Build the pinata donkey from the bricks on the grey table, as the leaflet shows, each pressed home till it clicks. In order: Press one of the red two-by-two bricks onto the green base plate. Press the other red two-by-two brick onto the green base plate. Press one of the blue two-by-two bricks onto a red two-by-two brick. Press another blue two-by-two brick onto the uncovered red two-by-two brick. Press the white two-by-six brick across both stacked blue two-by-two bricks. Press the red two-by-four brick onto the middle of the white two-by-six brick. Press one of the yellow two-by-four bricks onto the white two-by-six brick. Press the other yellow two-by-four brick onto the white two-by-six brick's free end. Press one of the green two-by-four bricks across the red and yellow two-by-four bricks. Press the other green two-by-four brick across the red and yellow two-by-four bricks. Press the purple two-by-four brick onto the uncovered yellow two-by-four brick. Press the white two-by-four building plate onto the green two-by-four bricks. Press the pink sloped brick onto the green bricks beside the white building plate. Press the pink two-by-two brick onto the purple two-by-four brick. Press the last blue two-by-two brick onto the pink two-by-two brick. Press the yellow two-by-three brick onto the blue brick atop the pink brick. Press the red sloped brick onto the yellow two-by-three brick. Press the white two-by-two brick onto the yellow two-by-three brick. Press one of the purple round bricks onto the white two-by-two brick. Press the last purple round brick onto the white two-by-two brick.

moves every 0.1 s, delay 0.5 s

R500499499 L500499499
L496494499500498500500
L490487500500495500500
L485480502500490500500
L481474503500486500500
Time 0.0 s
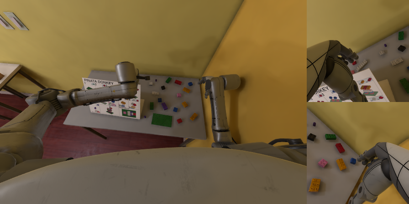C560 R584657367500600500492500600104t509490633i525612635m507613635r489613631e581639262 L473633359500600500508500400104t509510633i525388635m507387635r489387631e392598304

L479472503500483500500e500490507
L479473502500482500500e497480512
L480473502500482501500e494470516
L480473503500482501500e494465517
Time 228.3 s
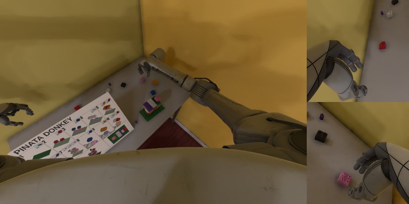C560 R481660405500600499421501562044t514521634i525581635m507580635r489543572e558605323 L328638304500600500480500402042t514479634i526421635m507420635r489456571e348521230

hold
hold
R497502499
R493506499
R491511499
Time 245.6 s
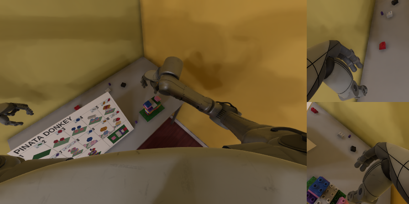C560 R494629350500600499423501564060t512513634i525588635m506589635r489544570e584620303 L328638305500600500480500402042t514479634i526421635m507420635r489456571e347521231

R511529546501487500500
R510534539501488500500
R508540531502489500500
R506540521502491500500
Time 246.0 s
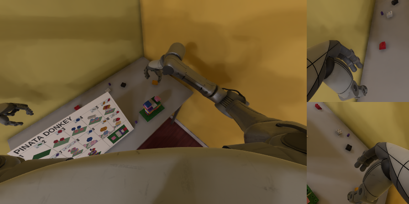C560 R498634373500600499412501547059t512513634i525588635m506589635r489543571e588610313 L328638305500600500480500402042t514479634i526421635m507420635r489456571e347521231

R504534510501494500500
R503523502501497500500
R501510499
hold
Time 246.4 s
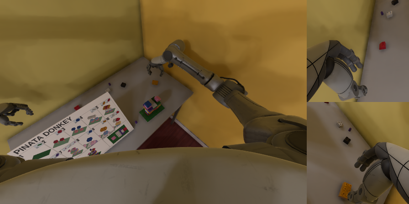C560 R502645392500600499404500529059t512513634i525588635m506589635r489543571e583602321 L328638304500600500480500402042t514479634i526421635m507420635r489456571e347521230

hold
hold
R499503498
R497506497
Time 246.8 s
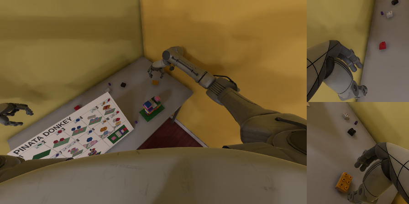C560 R504659398500600499402500519059t512513634i525588635m506589635r489543571e576602323 L328638304500600500480500402042t514479634i526421635m507420635r489456571e348521230

R496511497
R496515497
R498518497
R500518498
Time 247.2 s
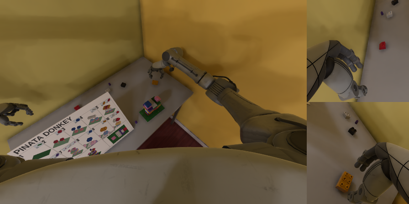C560 R504660399500600500402500519059t512513634i525588635m506589635r489543571e576602323 L328638304500600500480500402042t514479634i526421635m507420635r489456571e347521230

R501515499
R500511499
hold
R501501499
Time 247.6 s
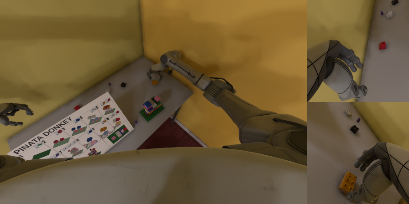C560 R502666398500600500402500519059t512513634i525588635m506589635r489543571e574604322 L328638304500600500480500402042t514479634i526421635m507420635r489456571e347521230

hold
hold
R501500499t500502500i500498500m500498500
Rt501505500i500495500m500495500
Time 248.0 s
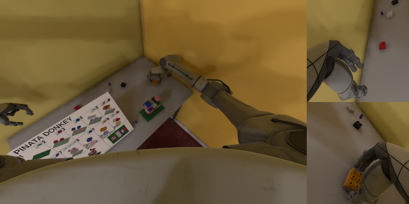C560 R501672397500600500402500519059t512513634i525588635m506589635r489543571e571606322 L328638304500600500480500402042t514479634i526421635m507420635r489456571e347521230

Rt501508500i500492500m500491500
Rt502510500i500490500m500489500
Rt500504500i500498500m500498500
Rt501517497i500493499m500493498r500500498
Rt503531491i499487497m500487495r500500497
Rt504538487i498481495m500482493r500500497
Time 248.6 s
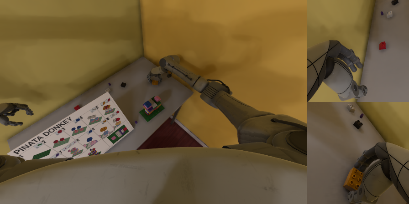C560 R502672398500600500402500519056t513515634i525586635m506587636r489543571e571606321 L328638304500600500480500402042t514479634i526421635m507420635r489456571e347521230

R501497499t503536488r500500497
R501489499t504538487i498478495m499479493r500500497
R501479498500499500500t504538487r500500497
R501466496500496500500t504538487i498479495r500500497
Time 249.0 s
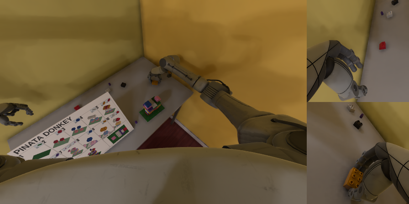C560 R502672398500600500402500519044t514521634i525581635m506581636r489543571e571606321 L328638304500600500480500402042t514479634i526421635m507420635r489456571e347521230

R500457492500493500500t504537487i498480495m499481493r500501497
R498453485500490500500t503535489i498482496m499482495r500501497
R496455476499488500500t503533490i498483496m499483495
R495459468499485500500t503531491m499484495r500501498
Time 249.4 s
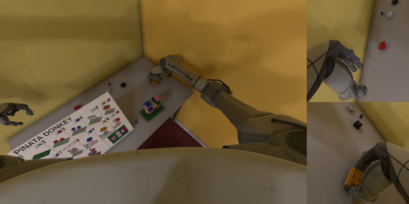C560 R502671397500600500402500519042t514523634i526580635m507580635r489543567e571606321 L328638304500600500480500402042t514479634i526421635m507420635r489456571e348521230

R494463462499484500500t502530491i498484496
R492468458499483500500t502529492i498485497m500485495r500501499
R492473455499483500500t502528492r499502499
R491477453499482501500t502529492
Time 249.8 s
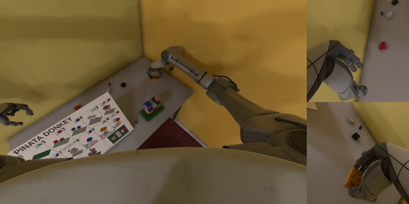C560 R501654394500600501400500510042t514522634i526580635m507580635r489544563e577602323 L328638304500600500480500402042t514479634i526421635m507420635r489456571e347521230

R492480452499482500500t502529492
R491483450499482500500t502530491i499484496
R491485449498483500500t502530491m499484495
R491490448498483500500t502531491
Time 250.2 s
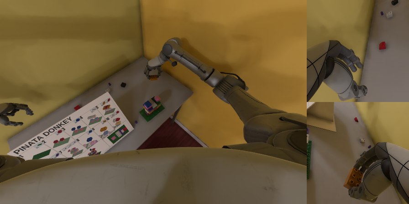C560 R498639380500600501401501488042t514522634i525580635m506580635r489545561e584598324 L328638304500600500480500402042t514479634i526421635m507420635r489456571e347521230

R491494448499484500500t502532491
R491502450499486500500t503532490i498483496
R492509455499488500500t503532490
R494515469499491500500t503532490
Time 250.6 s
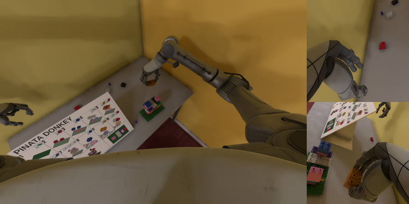C560 R494630360500600502407501463042t514522634i525580635m507580635r488547560e587598323 L328638304500600500480500402042t514479634i526421635m507420635r489456571e347521230

R497517484499494500500t503532490
R500512493t503532490
Rt503532490
Rt502532490
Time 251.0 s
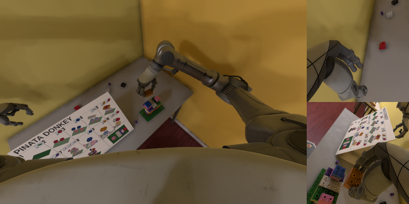C560 R490628339500600501418501443042t514522634i526580635m507580635r488547560e586600322 L328638304500600500480500402042t514479634i526421635m507420635r489456571e347521231

R501499499t502532490
Rt502532490
R501502499499500500500t502532490
R501504498499499500500t502532490
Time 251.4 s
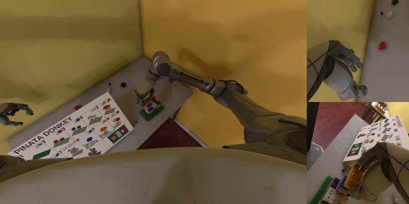C560 R489634330500600500424501435042t514522634i526580635m507580635r488547560e585604320 L328638305500600500480500402042t514479634i526421635m507420635r489456571e348521231

R501505498t502532490
R501504499t502532490
R501502499t502532490
Rt502532490
Rt502532490
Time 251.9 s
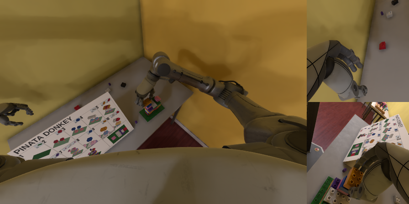C560 R489635330500600499424500435042t514522634i526580635m507580635r488547560e585604319 L328638305500600500480500402042t514479634i526421635m507420635r489456571e347521231

Rt502532490
Rt502532490
R500500499t502532490m500483494
R500499499t502533490
R500500499t502533490
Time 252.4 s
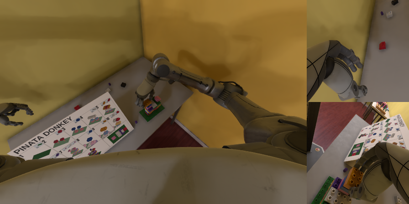C560 R489637330500600499424500435042t514522634i526580635m507580635r488547560e585605319 L328638305500600500480500402042t514479634i526421635m507420635r489456571e347521231

Rt502533490
Rt502533490m499484495
Rt502533490
Rt502533490
Rt502533490
Rt502533490
R500503499t502533490
R501505499t502533490
R501506499t502533490
R501507500t502533490
R501508500t503533490
R502510500t503534490i498483496m499483495
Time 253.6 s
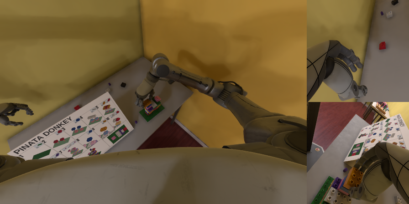C560 R488637330501600499424500435042t514522634i526579635m507580635r488547560e584605319 L328638305500600500480500402042t514479634i526421635m507420635r489456571e347521231

R502510500t503535489
Rt504538488i498482496m499482494
Rt504539487i498481496
Rt504539487m499481494
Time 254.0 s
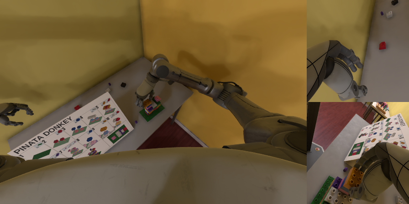C560 R488638330500600500424500435042t514522634i526579635m507580635r488547560e584605319 L328638305500600500480500402042t514479634i526421635m507420635r489456571e347521231

R502509500t503530492i498485497m499486496 Lt500501500i500499500m500499500
R501503499t501511498i499495499m500495499
R501498499t500499500i500501500m501500500
R501497499m500501500
Ri500501500
Rt500500499m500501500
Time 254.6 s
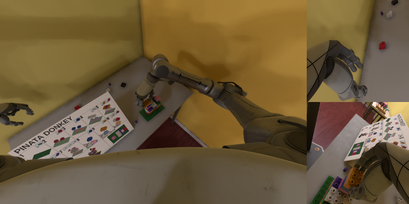C560 R488638330500600500424500435041t514522634i526579635m507579635r488547560e584605319 L328638305500600500480500402042t514479634i526421635m507420635r489456571e347522232

R501497499t500498500i500503500m500502500 L503498499
R501488499t499493500i500507500m500507500r500499503 L509499507500502500500
R502478502500501500500i500507500r501497507 L516499517500505500500
R506472515500506500500t499496500i500504500m500504500r501497507 L526499527500509500500
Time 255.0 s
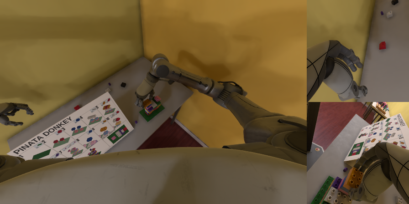C560 R488637329501600499424500435046t513519634i526581635m507581635r488547560e585605319 L328638305500600500480500402044t514479634i526420635m507419635r489456571e348521230

R511474529500512500500r501498507 L534500535500513500500
R516486541500516500500t500501500 L537503539500516500500e496517528
R518500547500518500500r500500503 L539507541500518500500
R517509547500519500500 L538512541500519500500
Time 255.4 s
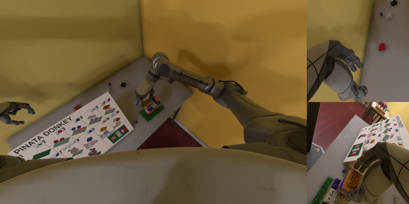C560 R488634330500600499424500435054t513515634i526586635m507586635r489546562e585604320 L330638307500600500478500402044t514479634i526420635m507419635r489456571e347521231

R516512545501520500500 L535521536500518500500
R516514544502520500500r500500501 L528530529501516500500
R517516544502519500500 L521537522501515500500
R517517544501518500500 L513536512501511500500
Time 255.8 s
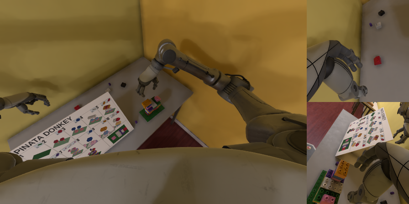C560 R493626344500600499413500450059t513513634i526588635m507588635r490544570e588598323 L343639322500600500459500409044t514479634i526420635m507419635r489456571e346527238

R517518544501517500500 L506528504500507500500
R514515536501513500500 L502515500
R510511526502508500500
R506505513502504500500
